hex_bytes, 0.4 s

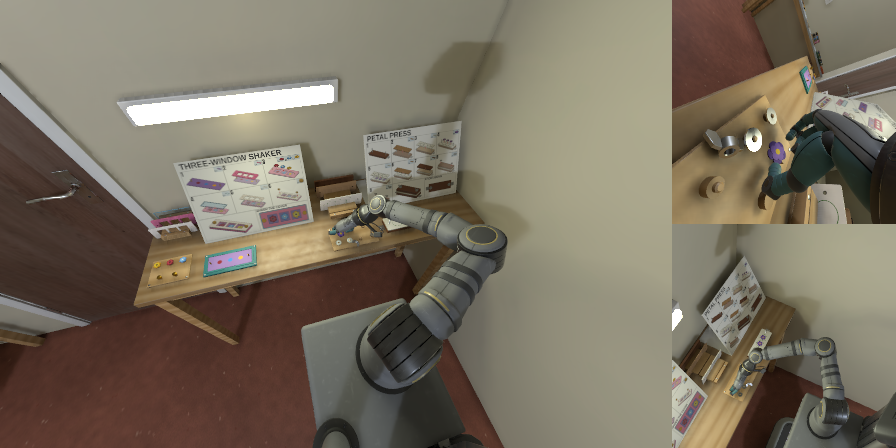R 16 710 510, -18 93 32, -96 -9 -28, 24, tips 14 14 91, 13 65 91, 5 37 62. Base. Camera 1543, 0 79 62, 100 0 0

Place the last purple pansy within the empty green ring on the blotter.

80B7FD81B800800800BF77FF8317FE8007CC801800800800800800800
